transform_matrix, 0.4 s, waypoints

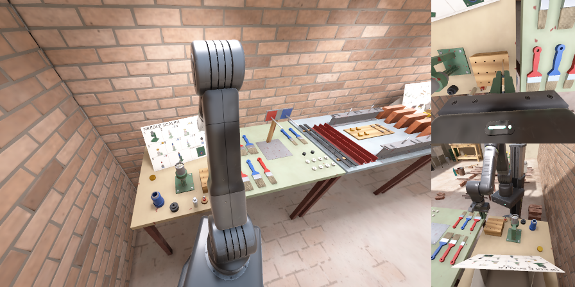R 479 107 183, 2 -1 -100, 42 -91 1, 5. Base. Camera -86 16 768, 74 14 -66, 19 -98 0
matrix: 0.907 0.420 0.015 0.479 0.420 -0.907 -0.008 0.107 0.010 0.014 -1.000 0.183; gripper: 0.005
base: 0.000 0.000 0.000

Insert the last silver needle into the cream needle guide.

matrix: 0.908 0.420 0.015 0.474 0.420 -0.908 -0.009 0.114 0.010 0.014 -1.000 0.269; gripper: 0.000
